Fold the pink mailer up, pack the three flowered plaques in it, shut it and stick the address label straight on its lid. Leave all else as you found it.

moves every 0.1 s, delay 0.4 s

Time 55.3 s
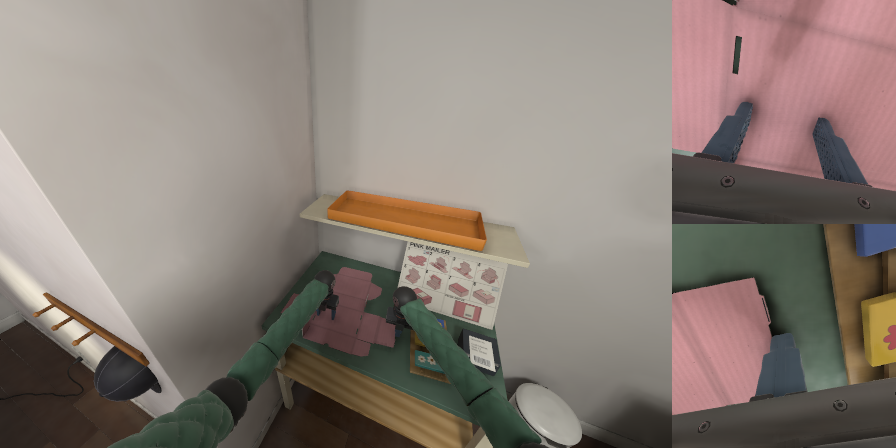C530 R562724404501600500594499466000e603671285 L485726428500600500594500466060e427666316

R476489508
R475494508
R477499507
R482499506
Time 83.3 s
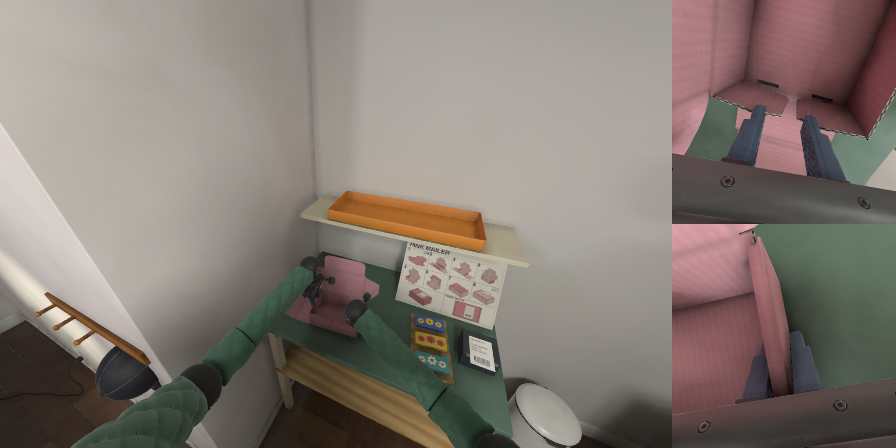C530 R525724420515587547595501468014e587674290 L473710437503599509469510405035e410660321

L500496498499456498500
L501499499499454498500
R507503497 L501499499499452498500
R516503493 L501499499499453498500
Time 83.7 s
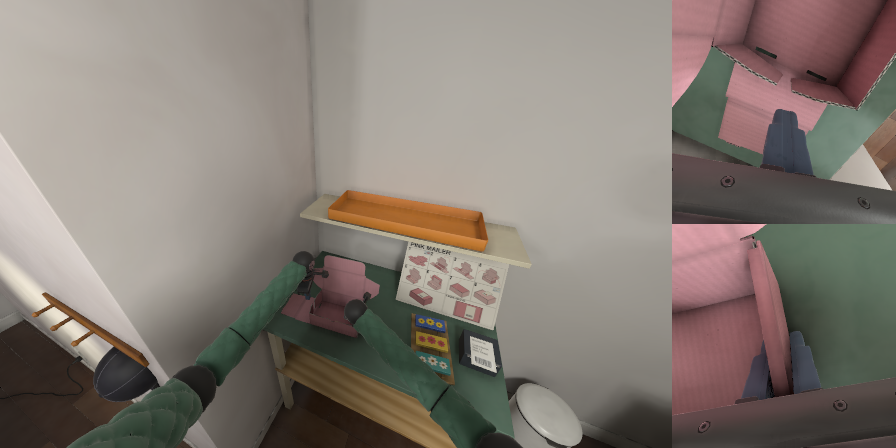C530 R525723419517586548594500467009e588674288 L466704434502600505500505400000e409661318

R524503491 L499502500499460499500
R527503490 L495506502499475500500
R528503491 L492508504499486501500
R527503491 L490509505499489501500
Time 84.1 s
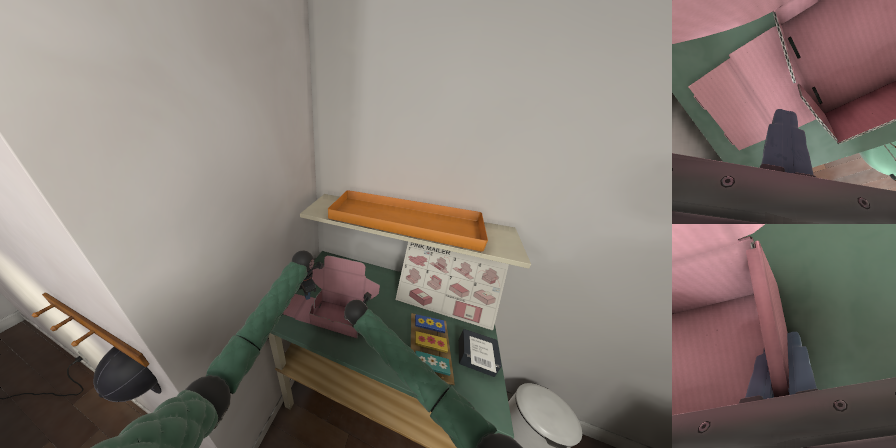C530 R526723419517586548594500467009e588674288 L465704434502600505556503417000e417665315

R526503492e519498492 L490509506499490500500
R527503491 L490510505499490500500
R522503493 L491510505499490500500
R512503496 L491509504499490501500
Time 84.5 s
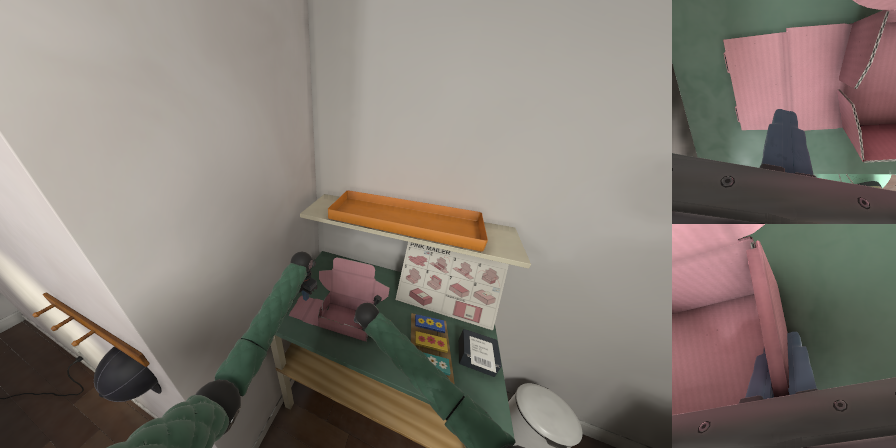C530 R536723415517586548594500466009e595674283 L463707436501600503581501442000e423667314

L490509505499489501500
L489510505499490500500
L491508504499492500500
hold
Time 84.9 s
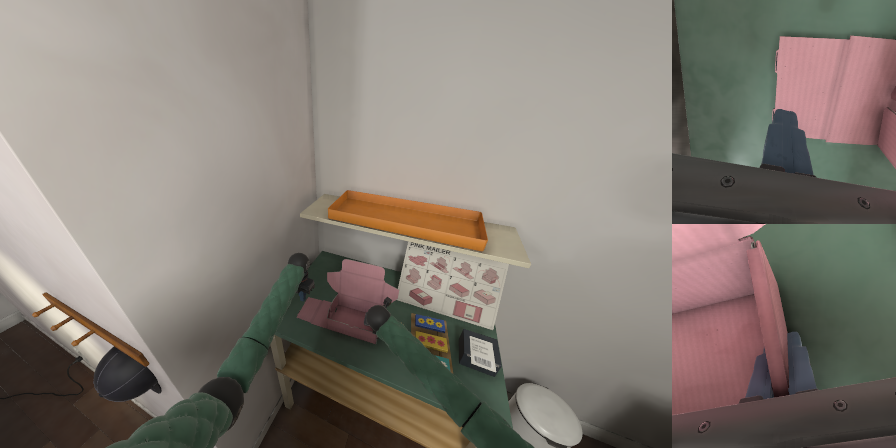C530 R545723413517586548594500466009e603673279 L459712439501600502589500455000e425666315

R503503499502499499500
hold
hold
L499513501
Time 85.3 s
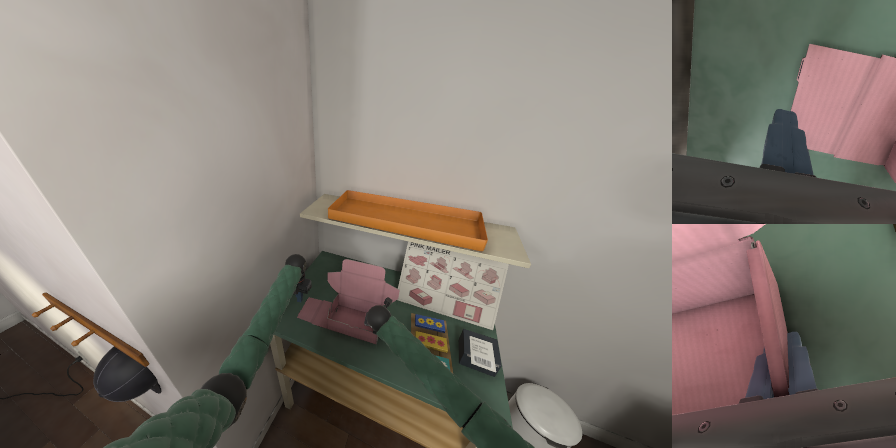C530 R545723412517586548594500466009e604673279 L455716441500600500594500467000e426665317

L499526503
L499525502
L500514501
L501509499
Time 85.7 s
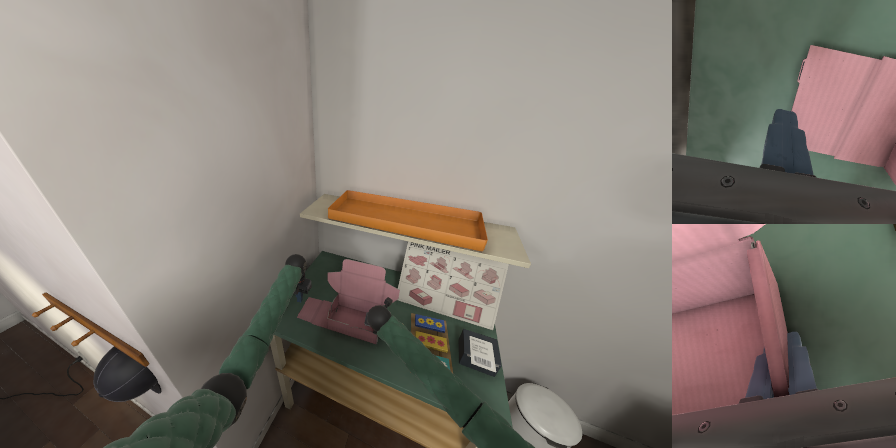C530 R545723413517586548594500466009e604673279 L455717441500600500594500467000e426665317

L501507498
L503503498
L506500497
L506499497
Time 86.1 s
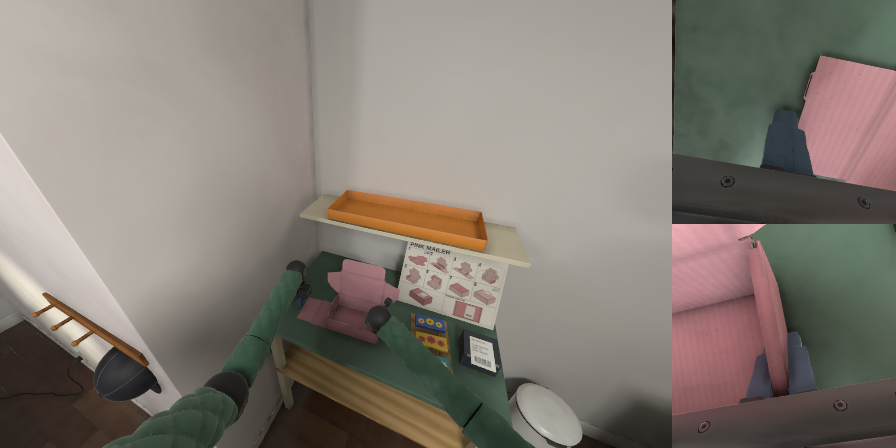C530 R545723412517586548594500467009e604673279 L454725442500600500594500467000e427664318

L504497498
L502492499
L503486498
L505480497
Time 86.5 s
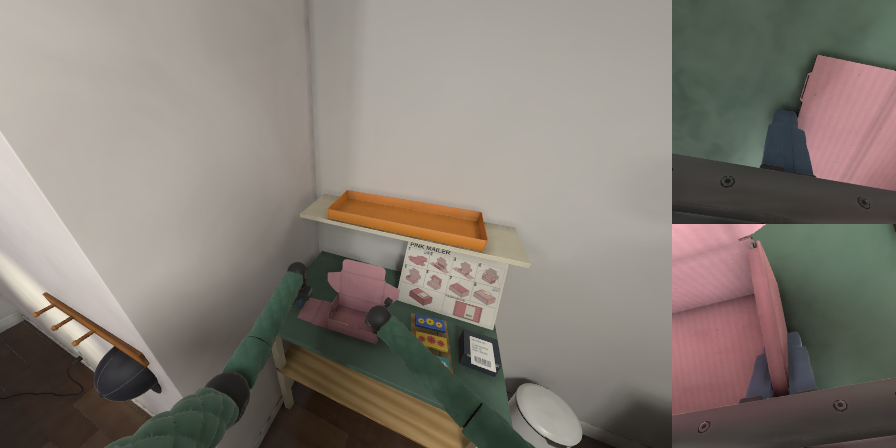C530 R545723413517586548594500467009e604673279 L456727441500600500594500467000e428664318

L508478496
L512477496
L516480494
L520484493
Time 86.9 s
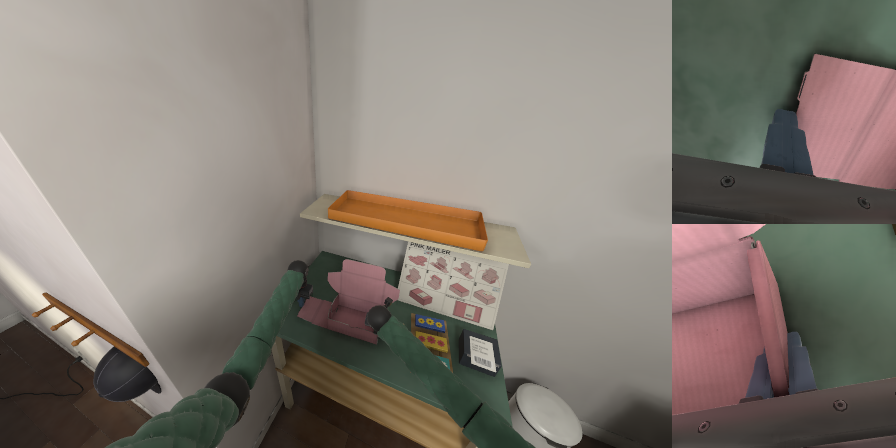C530 R545723412517586548594500467009e604673279 L456724441500600500594500467000e428665317

L522488492
L522494492
L521499492
L520503492
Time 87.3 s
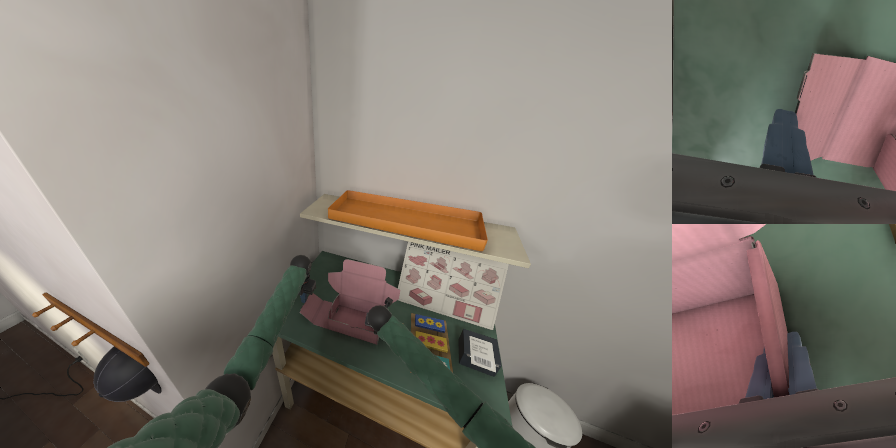C530 R546723412517586548594500466009e604673279 L461715440499600500594501467000e429665317

L515506494
L491502503
L466502510
L458513512
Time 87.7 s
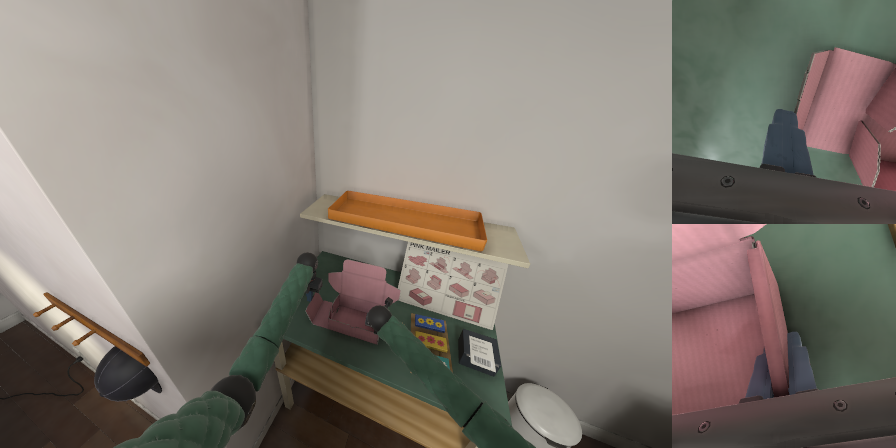C530 R546723413518586548594500466009e604673280 L468711438499600500594501467000e432666317

L464523510
L478517506
L493504502
hold
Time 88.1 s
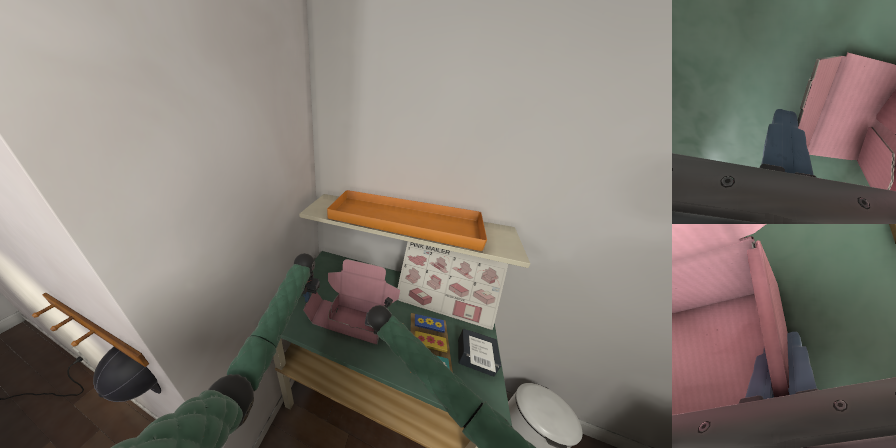C530 R545723413517586548594500467009e603673279 L462714439500600500594500467000e430666316

hold
L500499499
hold
hold
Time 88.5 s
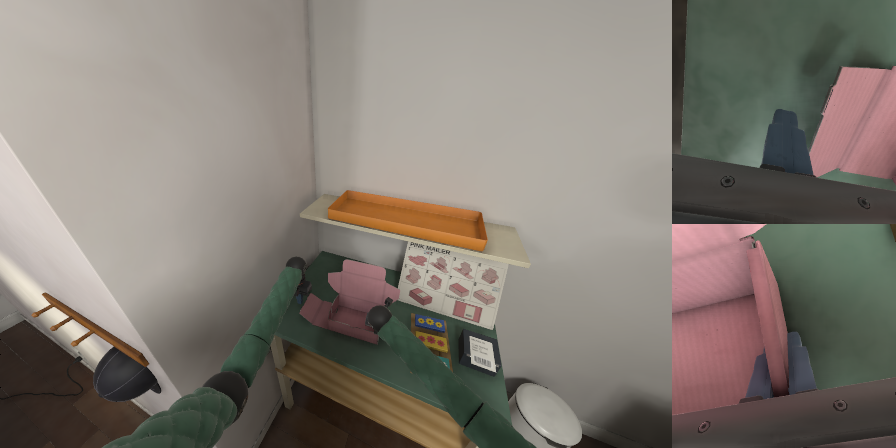C530 R546723412517586548595500467009e604673279 L455720442500600500594500467000e427664318

L499499499
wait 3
L504506496500499500500
L509512492500498500500
L515504490
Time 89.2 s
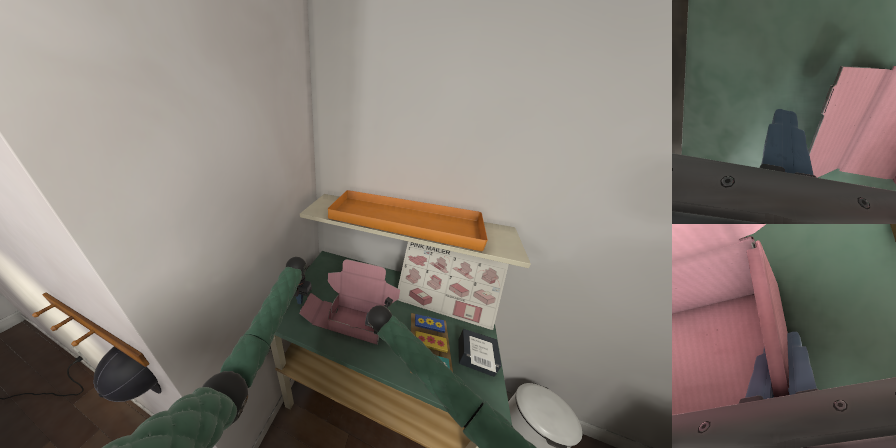C530 R545723413517586548595500467009e604673279 L454720442500600500594500467000e427664318

L519488491
L522478492
L526477490
L528476490
L529475490
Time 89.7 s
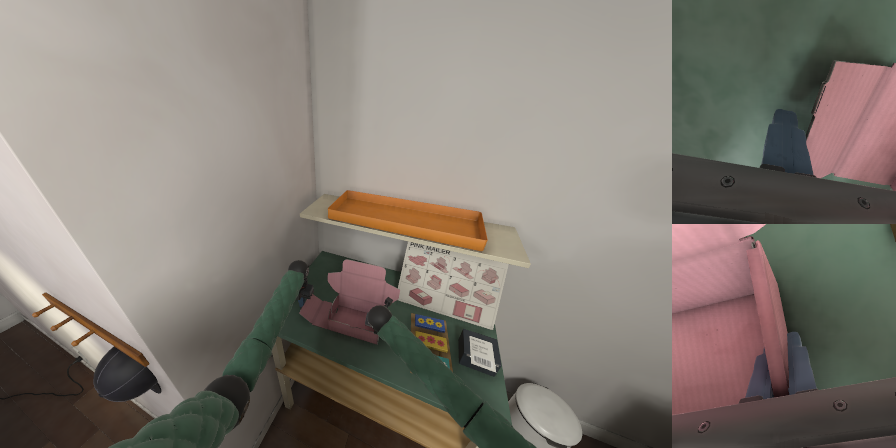C530 R545723412517586548595500467009e604673279 L458723439500600500595500469000e428666316

L529475490
L527477490502500499530
L522480492507500497500
L518484493512500496540
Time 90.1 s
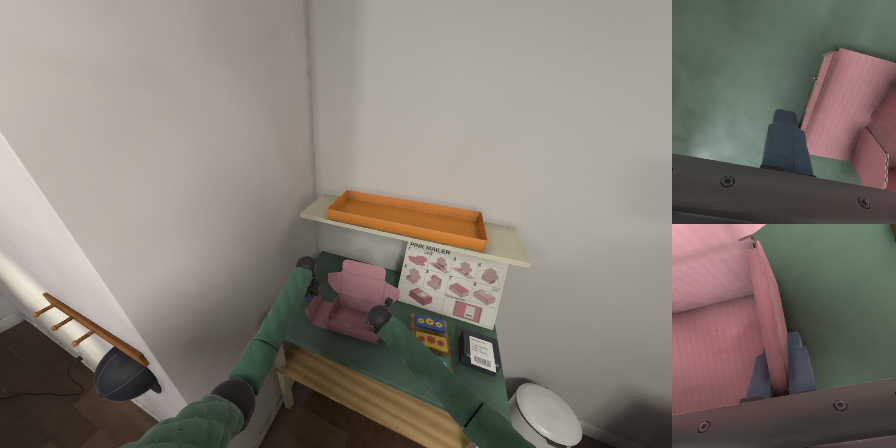C530 R545723413517586548594500467009e604673279 L469712436500600500595500469000e434667314

L516488494514500495537
L519491493515500495539
L524497491515500495500e509515475
L526502490515500495505
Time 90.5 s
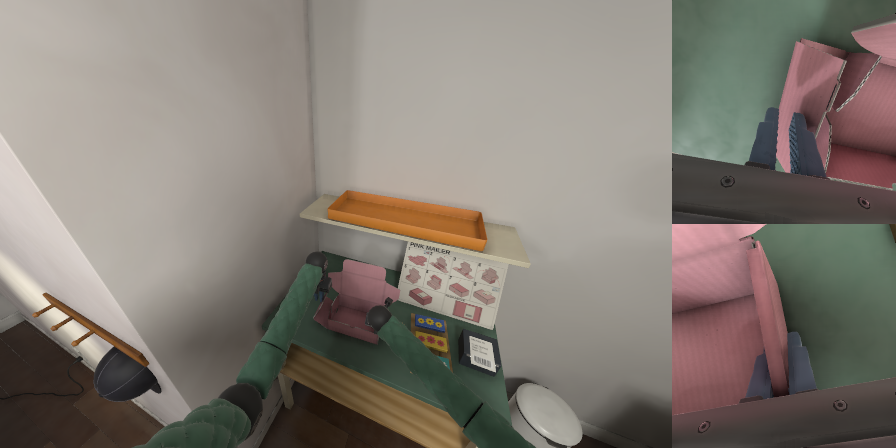C530 R545723413517586548594500467009e603673279 L479704432501600504595500469023e437669312

L520506495514500495500
L512508501514500495490
L508512502514501495500
L508516500513501496474
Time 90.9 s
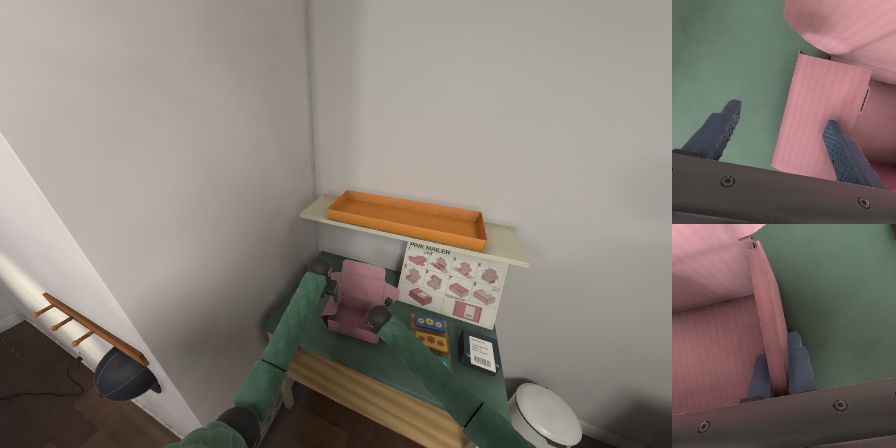C530 R545723413517586548595500468009e604673279 L488701430508596525595500469080e438676301

L510514499508500498500
L512511499503500499497
L510512499
L506519498500500500494
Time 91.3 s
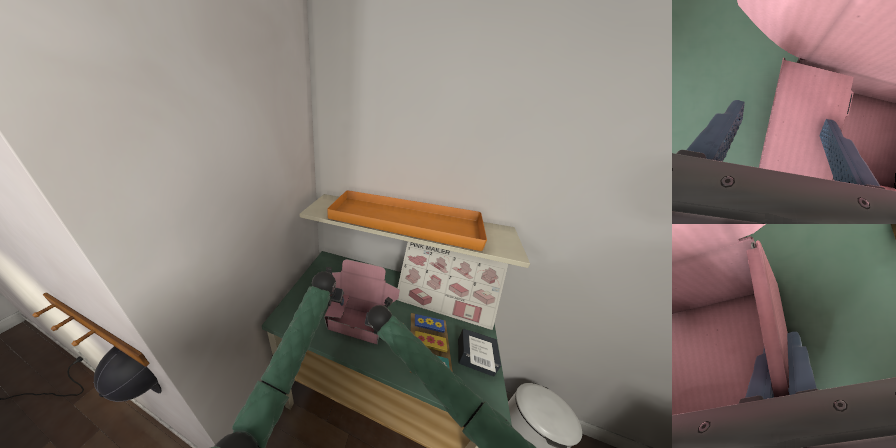C530 R545723413517586548595500467009e604673280 L495705430516587546595500468064e438682289

L501522499
L497521500500500500487
L493519501
L494518500500500500490
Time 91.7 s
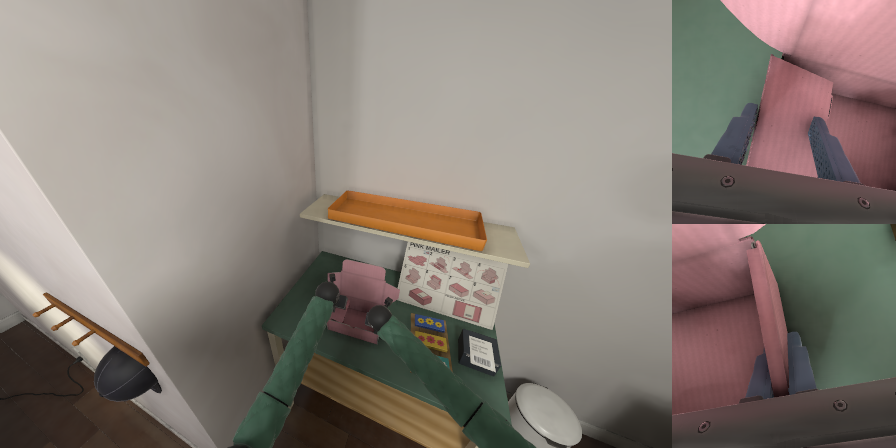C530 R545723413517586548594500467009e603673280 L499710430517585550595500468051e440683287

L492511502500500500484
L492507501500500500483
L494504501
L497502499499499500496
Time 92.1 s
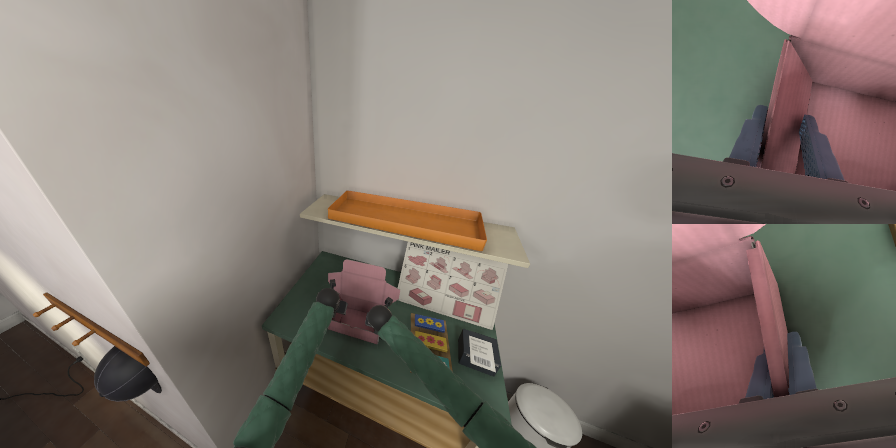C530 R546723413517586548594500467009e604673280 L498718430517585550595500468032e440683286

L497502499
hold
hold
hold
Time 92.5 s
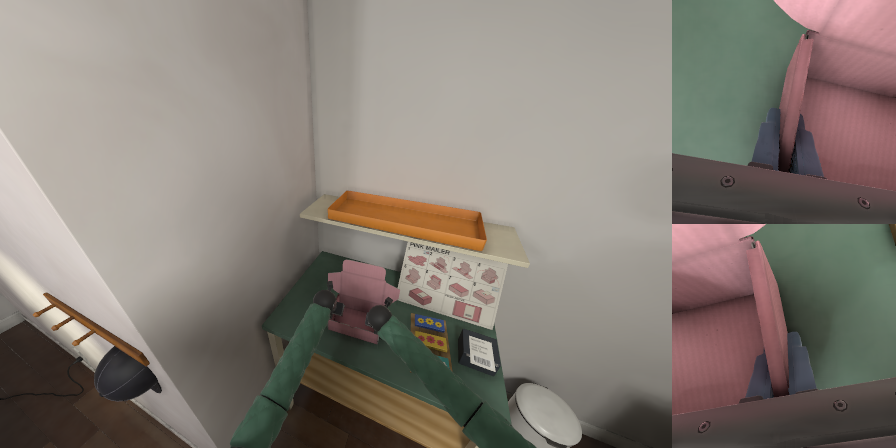C530 R545723413517586548594500467009e604673280 L496720431517585551595500468009e438683287

L498503499500499500506
L499509499
L500516499
L500516499
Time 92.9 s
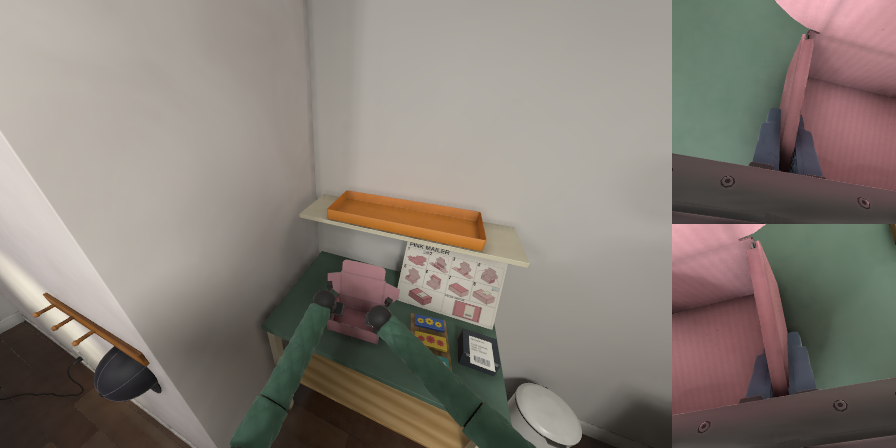C530 R545723413517586548594500467009e603673280 L495720431517585550595500468008e438683287

L499516500500500500500
L499515500
L499514500501500500485
L499513501
